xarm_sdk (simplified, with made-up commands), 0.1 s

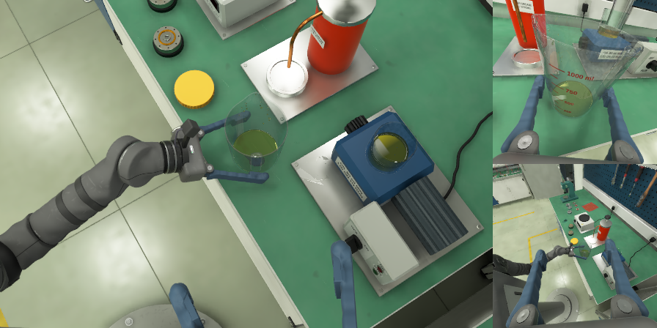R 348 -63 611, 49 70 -52, 84 -54 7, 124. L 584 163 40, 80 -49 -36, -52 -85 1, 124. Camera 308 -85 1069, 22 21 -95, 69 -73 0
right.set_servo_cartesian([348.3, -63.2, 610.8, 172.7, -58.5, 63.8])
right.set_gripper_position(850)
left.set_servo_cartesian([584.4, 163.1, 39.9, 179.1, -69.0, -30.6])
left.set_gripper_position(850)

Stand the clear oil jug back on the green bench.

right.set_servo_cartesian([348.2, -63.2, 610.8, 172.7, -58.5, 63.8])
left.set_servo_cartesian([555.1, 181.7, 43.8, 178.5, -69.7, -30.1])
